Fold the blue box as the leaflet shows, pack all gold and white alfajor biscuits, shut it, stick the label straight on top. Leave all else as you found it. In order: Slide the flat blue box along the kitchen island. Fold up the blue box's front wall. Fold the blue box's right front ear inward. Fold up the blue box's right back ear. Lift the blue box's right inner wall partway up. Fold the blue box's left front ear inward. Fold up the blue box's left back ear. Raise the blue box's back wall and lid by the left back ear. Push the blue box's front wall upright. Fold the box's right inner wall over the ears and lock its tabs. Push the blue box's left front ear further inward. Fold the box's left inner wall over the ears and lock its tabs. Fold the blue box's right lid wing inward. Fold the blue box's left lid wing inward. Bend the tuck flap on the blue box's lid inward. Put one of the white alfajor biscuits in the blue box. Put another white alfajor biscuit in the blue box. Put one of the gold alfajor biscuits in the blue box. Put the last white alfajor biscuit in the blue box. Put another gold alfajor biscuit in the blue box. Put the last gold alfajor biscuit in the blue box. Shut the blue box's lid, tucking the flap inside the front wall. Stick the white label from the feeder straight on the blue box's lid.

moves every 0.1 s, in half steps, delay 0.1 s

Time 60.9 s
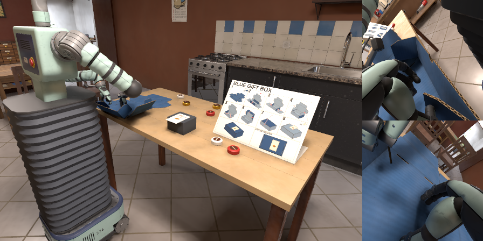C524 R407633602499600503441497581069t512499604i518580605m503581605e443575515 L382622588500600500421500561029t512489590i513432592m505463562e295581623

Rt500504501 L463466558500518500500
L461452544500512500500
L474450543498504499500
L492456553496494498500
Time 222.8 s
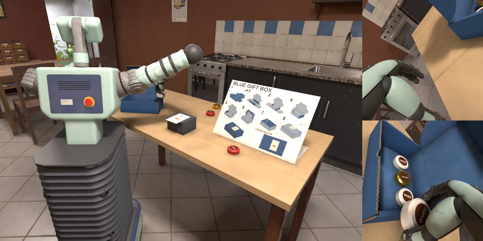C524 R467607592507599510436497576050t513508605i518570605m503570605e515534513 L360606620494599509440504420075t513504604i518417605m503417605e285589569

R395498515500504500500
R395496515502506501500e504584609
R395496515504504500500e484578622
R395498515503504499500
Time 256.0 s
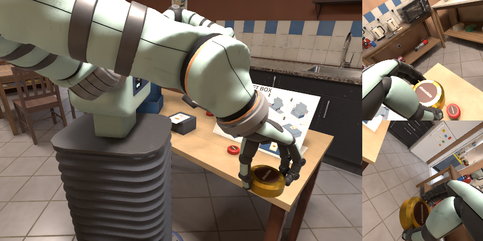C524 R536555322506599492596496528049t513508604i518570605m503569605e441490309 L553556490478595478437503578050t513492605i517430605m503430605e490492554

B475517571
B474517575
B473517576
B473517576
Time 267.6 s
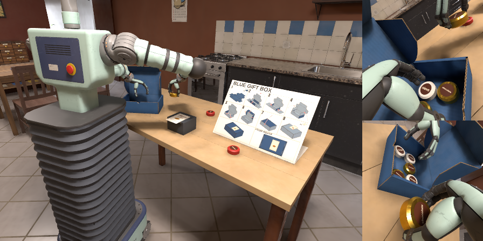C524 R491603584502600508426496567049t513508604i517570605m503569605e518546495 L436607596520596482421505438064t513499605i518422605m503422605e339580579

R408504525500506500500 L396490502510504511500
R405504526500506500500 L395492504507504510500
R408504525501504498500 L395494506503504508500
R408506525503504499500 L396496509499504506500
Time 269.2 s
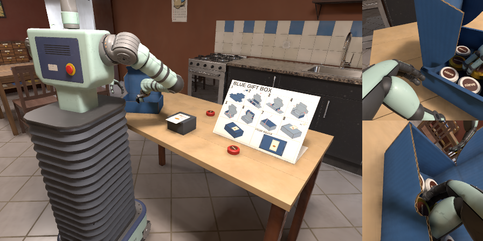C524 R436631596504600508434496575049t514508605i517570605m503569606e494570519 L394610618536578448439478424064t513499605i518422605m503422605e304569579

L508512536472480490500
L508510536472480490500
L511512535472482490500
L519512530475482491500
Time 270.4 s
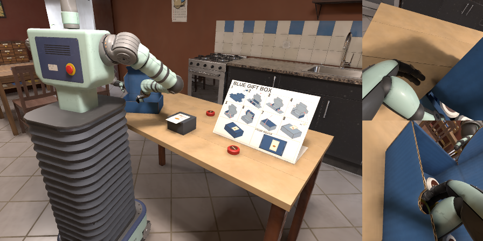C524 R436631596504600509434496575049t513508604i517570605m503569606e494571519 L408614629557552437453458423064t513499605i518422605m503422605e321572584

Rt500499500i500501500m500501500 Lt500495500i500504500m500505500
Rt500499500i500501500m500501500 Lt500495500i500504500m500505500
Rt500499500i500502500m500502500 Lt500499500i500501500m500501500
Rt500498500i500502500m500503500 Lt500493500i500504500m500502500
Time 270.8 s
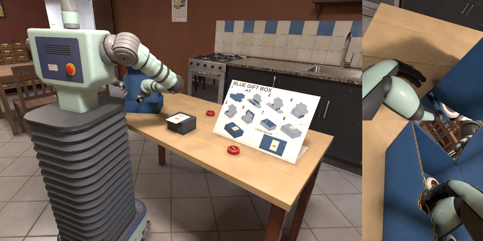C524 R436631596504600508434496575053t513506605i518572605m503570606e494571519 L408614629557552437453458423053t513494605i518427605m504428605e321572584

Rt500495500i500505500m500507500 Lt500499500i500501500m500501500
Ri500504500m500506500 Lt500493500i500504500m500503500
Rt500498500 Lt500501500i500501500m500501500
hold
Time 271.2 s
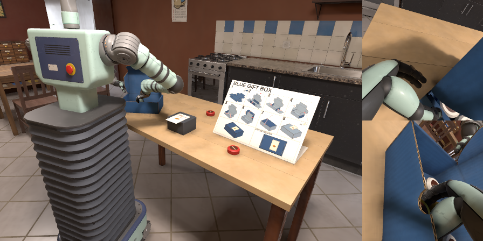C524 R436631596504600508434496575062t513502605i518577605m503577606e494571519 L408614629557552437453458423047t513489605i518430605m504430605e321572584

Li500499500
Rt499500500 Lt500502500
R499490497
R500454496500502500500
R502416496500506500500
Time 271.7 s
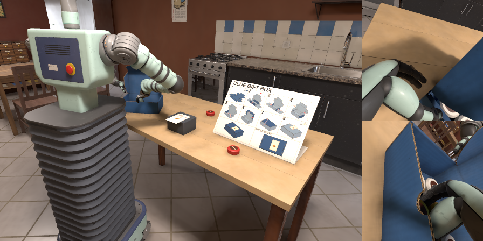C524 R436629596504600508434496575063t513502605i518577605m503577606e494571519 L408614629557552437453458423049t513492605i518430605m504430605e321572584

R502406490499516502500
R502410486498528504500m500499500
R502412486496532505500
R502412486495534507500
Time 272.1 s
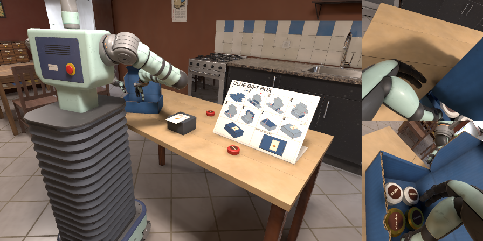C524 R437610594503600507447496584063t512502605i518577605m503577606e499565519 L408614629557552437453458423049t513492605i518430605m504430605e321572584

R500412489495532511500
R501412492494532515500
R501412494493530516500
R498414495493530516500
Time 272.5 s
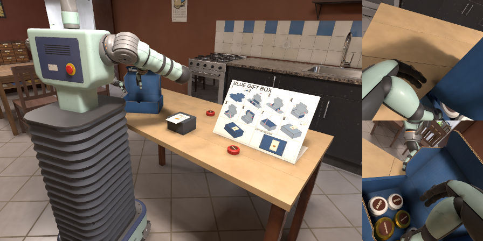C524 R437591592495600503470496595062t512502605i518577605m503576606e502559521 L408614629557552437453458423049t513492605i518430605m504430605e321572584

R499412497493530516500
R498408504493528516500
R500408520494526515500
R501410538494522513500
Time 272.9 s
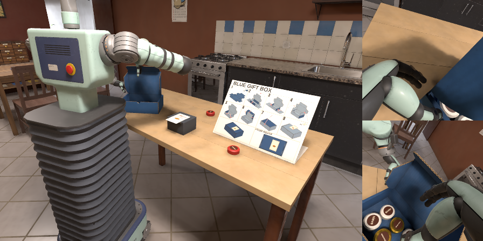C524 R436571593483598500492499600062t512502605i518577605m503576606e504548526 L408614628557552437453458423049t513492605i518430605m504430605e321572584

R501418553496516509500
R501432566498510505500
R500456579498510504500
R503482589499510502500e450496548
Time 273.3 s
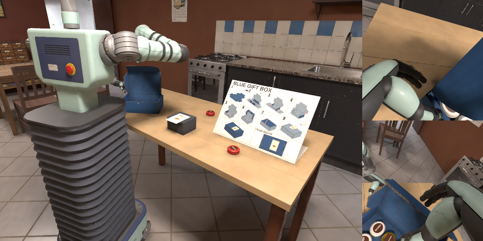C524 R436555606476597499503502600062t512502605i518577605m503576606e501536535 L408614629557552437453458423049t513492605i518430605m504430605e321572584

R501510592501510503500
R502526584500510504500
R502520549
R501508513503504499500
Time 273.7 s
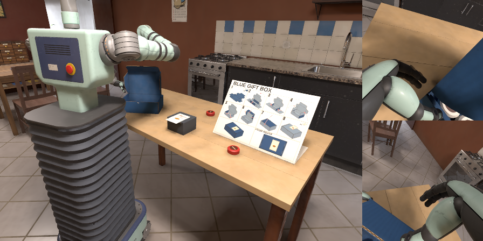C524 R436557625473596498510505599062t512502605i518577605m503576606e489536545 L408615629557552437453458423049t513492605i518430605m504430605e321572584

hold
hold
hold
hold
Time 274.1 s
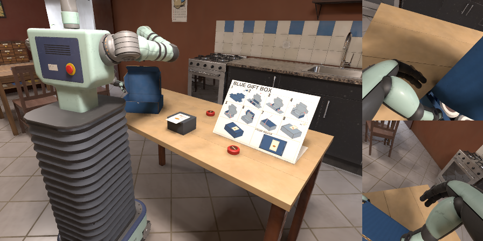C524 R436558626474597499512504599062t512502605i518577605m503576606e488536545 L408614628557552437453458423049t513492605i518430605m504430605e321572584

R503498499 L503498499
hold
R502498496 L502496496
hold
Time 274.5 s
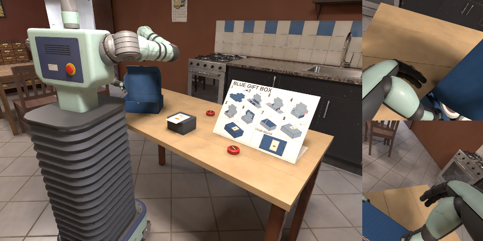C524 R437558626474597499512504599062t512502605i518577605m503576606e488536545 L408615629557552437453458423049t513492605i518430605m504430605e322572584

hold
hold
R503520499493500501500t500503500i500498500m500499499 L508496491
R502542501484500502500t501516500i500490500m500495499 L516496483
R502540496490500502500t500504500i500497500m500499499 L520498480
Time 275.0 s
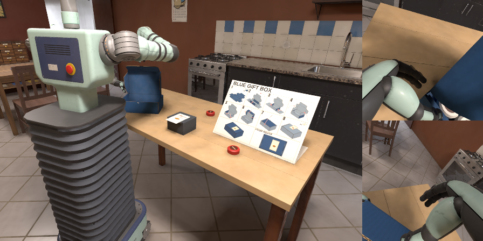C524 R437560626474596497512506599062t512502605i518577605m503576606e488537545 L409614628557552437452458423049t513492605i518430605m504430605e322572584

R500528489502500501500t500498500i500501500 L517496481
R500514480517500496500 L510496487
R496502470528500495500m500500501
R495508456529500498500
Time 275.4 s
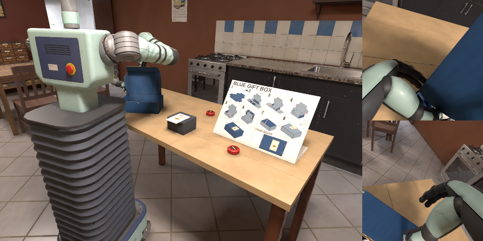C524 R437567625474597498512505599056t513506605i518574605m503575605e489542543 L412615625557552437453458423050t512492605i518430605m504430605e322573584

R495518447527500499500t500498500
R494526449521500498500
R494534458
R497534477488500501500
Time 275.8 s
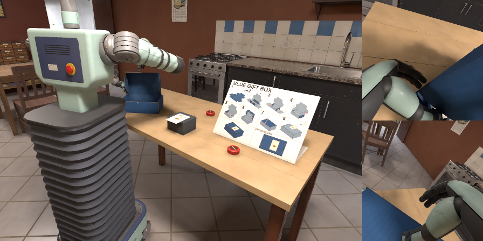C524 R436571615476595518512485598058t513504605i518575605m503574606e496551534 L412614625557552437452458423050t512492605i518430605m504430605e322573584

R499530493472500503500t499498499 Lt502499500
R499530502465500504500
R501526503465500504500
R500514500479500502500
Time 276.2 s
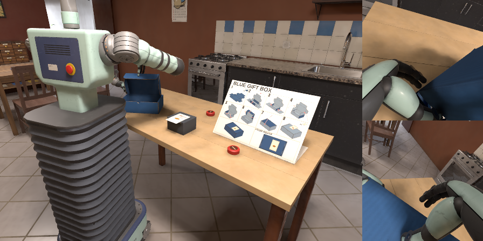C524 R435579612474597501512502599059t513503604i518575605m503574606e494551535 L412614625557552437452458423050t512492605i518430605m504430605e322573584

Rt499501500
hold
R502498496502500501500t499502501
R501502494
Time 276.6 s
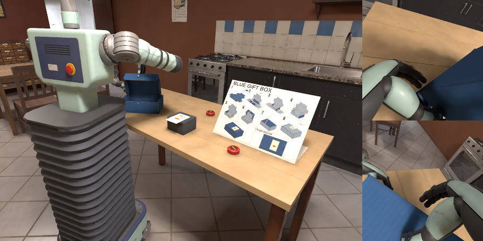C524 R435581612473596492512512599060t513502604i518575605m503574606e493549537 L412614625557552437452458423050t513492605i518430605m504430605e322573584

R499524482497500501500
R497546468494500499500t500502500
R497550462501500498500t500503500 L497496497
R498548464512500499500t500504500 L493496495
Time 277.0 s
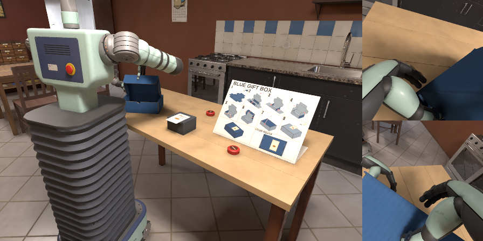C524 R435586609473596489512515598061t513501604i518575605m503574606e494552535 L412614625557552437452458423050t513492605i518430605m504430605e322573584

R497546466523500497500t499506501 L493498497
R497542468533500495500 L494498499t499500500
R498540471537500496500t498508501 L496498498t499500500
R496536474537500496500t498509500
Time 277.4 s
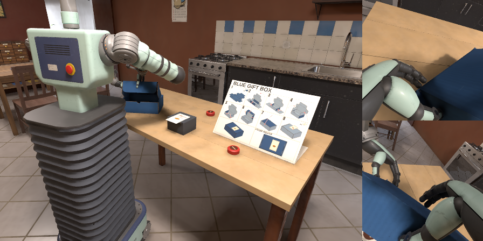C524 R434596602475597503512500599062t513500604i518575605m503574606e496562525 L411614624557552437453458423050t513492605i518430605m504430605e321573583

R496536474537500495500t499509500i500496500m500497499
R496536474537500496500t500506500
R497536477532500497500m500495499
R496534479526500496500m500496500
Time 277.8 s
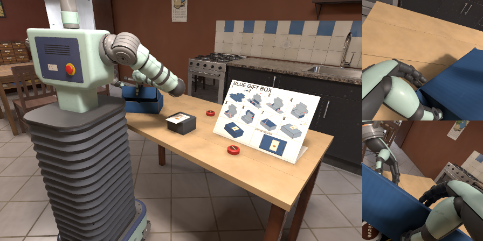C524 R434604597477593529511473596058t513503604i518573605m503576605e496574511 L411614624557552437453458423050t513492605i518430605m504430605e321573583

R498522484514500498500
hold
R499500497m500492500
hold
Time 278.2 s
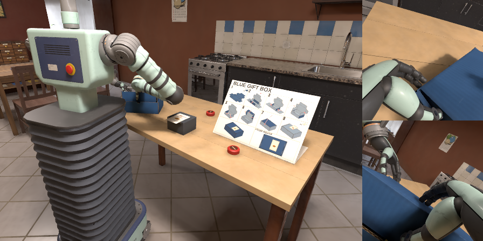C524 R434609595479589540511462592060t513502604i518573605m504577605e494580504 L411614624557552437453458423050t513492605i518430605m504430605e321573583

R499498497500500500500
R495498496493504490500
R493500495487508479500
R492500494484508476500
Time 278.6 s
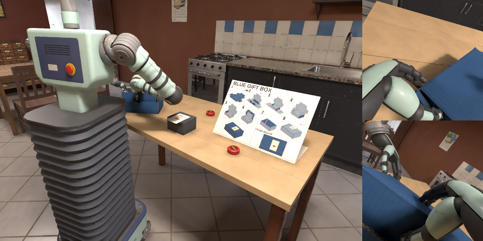C524 R433609594485592537511464593060t513502604i518573605m504577605e493580505 L411614624557552437453458423050t513492605i518430605m504430605e321573583

R492500494482508477500t501505501e471506535
R492502492478506481500m500493500e474502534
R495504491474504491500m500494500e478500530
R499508493470502498500t500507500i500497500m500496500
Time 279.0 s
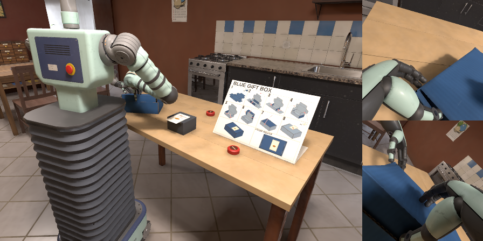C524 R432610593501597524511476597058t513503605i518573605m503575605e487582511 L411614624557552437453458423050t513492605i518430605m504430605e321573583

R501512494469500502500t500507500i500497500
R500514496474500504500t499507500i500496500m500496500
R500516496481502503500t500508500i500495500m500494500
R500510496488500501500t500505500i500499500m500497500
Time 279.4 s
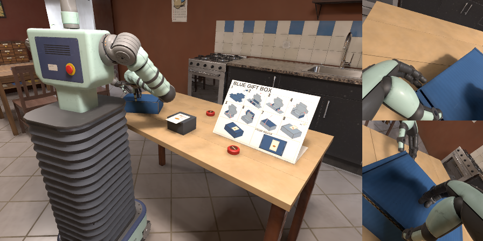C524 R432613591500600503511497599048t513510605i518569605m503572605e484581516 L411614624557552437453458423050t513492605i518430605m504430605e321573583

Rt500501500i500502500m500501500
R501502498t500498500i500504500
Rt500497500i500504500m500502500
R503496499t500504499i500495500m500493500 L497496503t500497500i500502500m500503500
R509464495500498500500t501513498i500490499m500491499 L473486521t500495500i500508500m500505500
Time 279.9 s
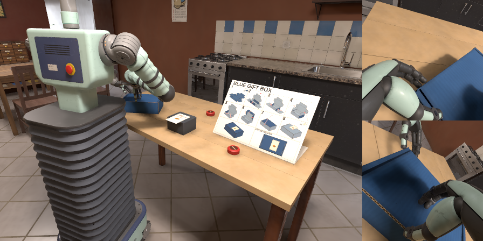C524 R432614591500600500511500599046t513511605i518568605m503571605e483581517 L411614624557552437453458423050t513492605i518430605m504430605e321573583

R519434491503492499500t501514498i500489499m500491499 L448476538i500510500m500505500
R544450489503480497500t501514497i500489498m500491499 L441468531505504502500t500496500i500505500m500505500
R569482487502472495500t499497501i500500501m500500501 L448468514514508504500t500496500i500504500m500505500
R580496487503468493500t499497502i500500501m500497501 L470476504521512507500t500496500m500504500
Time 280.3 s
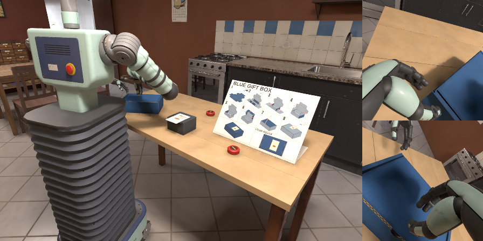C524 R437605590501600501503499600023t514524603i518557604m503561604e490577515 L401610631556554437452459422038t513487605i518438606m504435605e316570585

R582500488502466495500t500505499i500496499m500498500 L493486501526516511500t500496500m500503500
R584502489502466495500t502524492i499484495m500491498 L504490502527518512500t500492499i500506499m500503499
R581502490502468495500t499498500i500501500m500498500 L504492500527518512500t500498500i500500499m500501500
R549500493502480496500t499491502i500506502 L503494499517510505500i500499500
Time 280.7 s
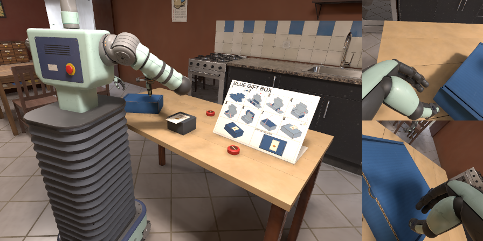C524 R456605588506600504477497597012t514530602i518552603m503557604e505568505 L397608632545569443446470422029t513482604i518441605m504439605e313567586

L501494498506504501500
R498496499 L496496498
hold
hold
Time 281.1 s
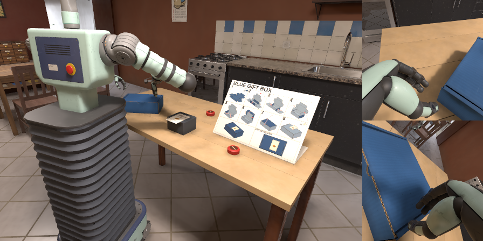C524 R462606587507600506469497595023t513522604i518557605m503557605e508564502 L397607632540575446442475422029t513481605i518440605m504440605e313566586

hold
R533498495501486498500 L503494499513506506500
R560498492502474496500 L503494499524514510500
R544496493503482497500 L503492497527518512500
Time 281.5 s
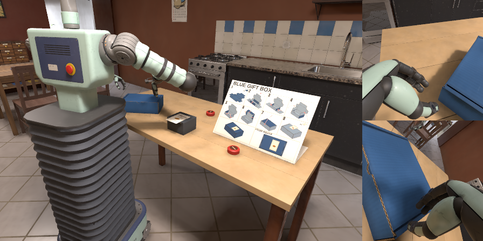C524 R465606587507600506465497593024t513521604i518557605m503557605e510562500 L397607632537577449441477422029t513482605i518440605m504440605e313566586

L503492497529518513500
L503492499530518511500
L503494499528518510500
L503494499528518510500
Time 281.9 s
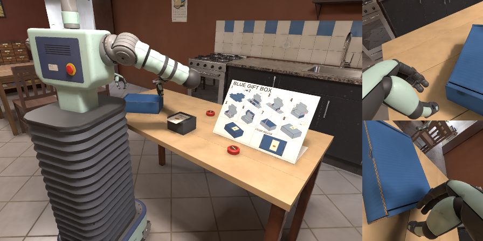C524 R471606586508599508457496590024t513521604i518557605m503557605e512559498 L398607633523590463433487427029t513482605i518440605m504440605e313564587

L503494499530518511500
L503494497529518513500
L503494497529518513500
L503494497528518510500
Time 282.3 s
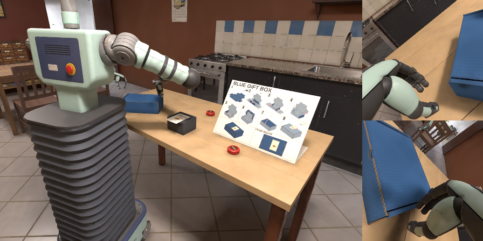C524 R471606587508599508457496590024t513521604i518557605m503557605e512559498 L398606634510598482424496435029t513482605i518440605m504440605e313563588

L501494498528516510500
L501494498530516511500
L502496496528516510500
L501496498516510507500
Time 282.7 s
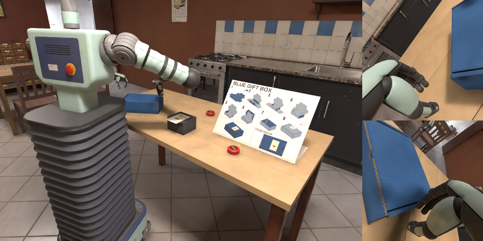C524 R471606586508599508457496590024t513521604i518557605m503557605e512559498 L398606634500600504416502446029t513482605i518440605m504440605e313563588

hold
L499498497500502500500
L499498497
hold
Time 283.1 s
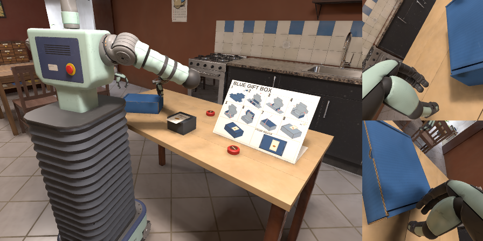C524 R471606586508599508457496590024t513521604i518557605m503557605e512559498 L399606634498599511413503450029t513482605i518440605m504440605e313564587

hold
hold
hold
R499496497
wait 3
B500502494
B499507484
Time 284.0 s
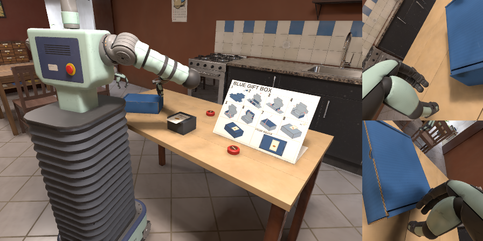C524 R471606586508599508457496590024t513521604i518557605m503557605e512559498 L399606634498599511413503451029t513482605i518440605m504440605e313564587

B499512474
B498516463
R494496499 B498520453
B498524445
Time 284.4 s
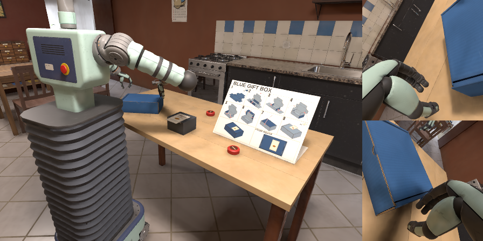C524 R473606580508599507466496594024t513521604i518557605m503557605e508559489 L406606634499599511409503459029t513482605i518440605m504440605e315564594

B498527438
B498529432
B498531427
B498532424
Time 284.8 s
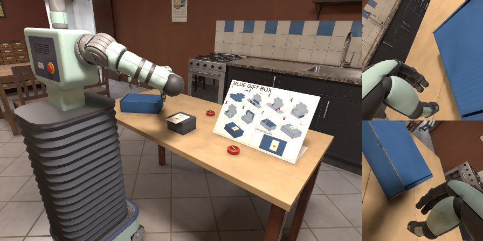C524 R477606565510599505486496599024t513521604i518557605m503557605e493559471 L422606632501599511402503478029t513482605i518440605m504440605e324564610

B498533424
B498533424
B498532426
B498530430
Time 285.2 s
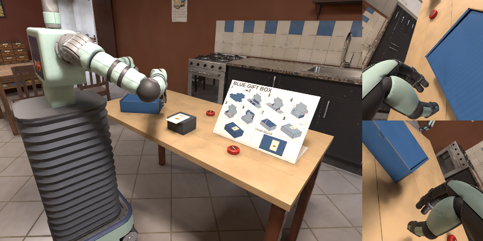C524 R477605548511599503509496599024t513521604i518557605m503557605e471559452 L440606626504599511400503502029t513482605i518440605m504440605e340564627

B498528435
B498525442
B498521450
B498517460
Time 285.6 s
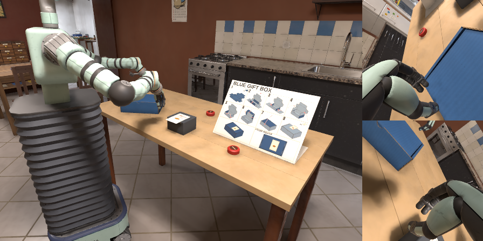C524 R474606534511599501528496596024t513521604i518557605m503557605e449559440 L452606618506599510402503521029t513482605i518440605m504440605e356564639

B499513470
B499509480
B500504491
hold
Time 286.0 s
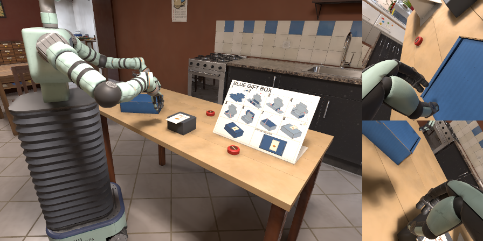C524 R472606528511599500536496593024t513521604i518557605m503557605e437559436 L457606613506599509404503529029t513482605i518440605m504440605e364564643

hold
hold
hold
hold
